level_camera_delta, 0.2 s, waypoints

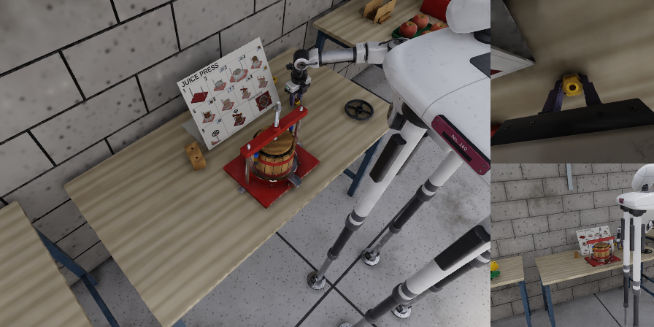R 230 1069 1125, 2 100 0, 79 -1 61, 34. Base. Camera 1806, 0 81 59, 100 0 0

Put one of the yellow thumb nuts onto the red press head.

R500500500500500500466 B500500500
